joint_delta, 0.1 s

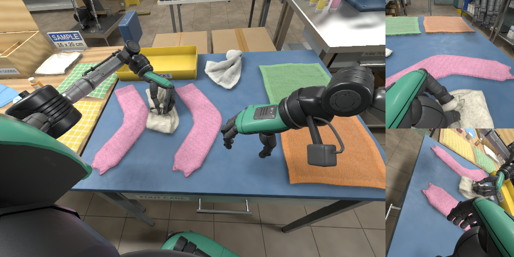R joints 80 35 -79 114 87 -61 -19, 385 54 901, 0 0 -100, -7 100 0, 63, tips 15 7 124, 21 86 125, 4 86 125, -12 86 122, -28 90 109. L joints 52 53 -38 56 111 -103 -54, 456 356 832, -57 -29 -77, -45 89 0, 2, tips 15 -33 125, 21 -50 125, 6 -52 126, -12 -45 120, -27 -49 110. Torso joints 228. Base. Head 29 45. Camera 148 39 1271, 51 34 -79, 47 -88 -7

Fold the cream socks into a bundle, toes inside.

R500498500497501499499499t500500500i500500500m500501500r500499501l500500500 L508489495481492497492498t506457477i498523489m499511494r500497501l500500500 B500500500
